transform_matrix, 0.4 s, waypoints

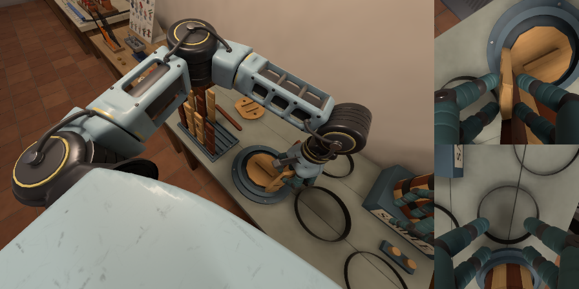R 370 -340 241, 0 0 -100, -99 13 0, 35, tips 19 -26 131, 19 26 131, -19 26 131, -19 -26 131. L 348 -74 208, 0 -2 -100, 72 70 -1, 16, tips 18 17 130, 19 -15 130, -19 -16 130, -19 16 130. Base. Head 32 59. Camera 111 33 628, 43 27 -86, 52 -85 0
right matrix: -0.134 -0.991 -0.003 0.370 -0.991 0.134 0.003 -0.340 -0.003 0.004 -1.000 0.241; gripper: 0.035; thumb: 0.019 -0.026 0.131; index: 0.019 0.026 0.131; middle: -0.019 0.026 0.131; ring: -0.019 -0.026 0.131
left matrix: -0.697 0.717 -0.004 0.348 0.717 0.697 -0.015 -0.074 -0.008 -0.014 -1.000 0.208; gripper: 0.016; thumb: 0.018 0.017 0.130; index: 0.019 -0.015 0.130; middle: -0.019 -0.016 0.130; ring: -0.019 0.016 0.130
base: 0.000 0.000 0.000
head: 0.551 1.035

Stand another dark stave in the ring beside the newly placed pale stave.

right matrix: -0.134 -0.991 -0.002 0.370 -0.991 0.134 0.002 -0.339 -0.002 0.003 -1.000 0.241; gripper: 0.036
left matrix: -0.697 0.717 -0.004 0.347 0.717 0.697 -0.015 -0.073 -0.008 -0.013 -1.000 0.215; gripper: 0.026; thumb: 0.018 0.021 0.131; index: 0.019 -0.021 0.130; middle: -0.019 -0.021 0.130; ring: -0.019 0.021 0.131
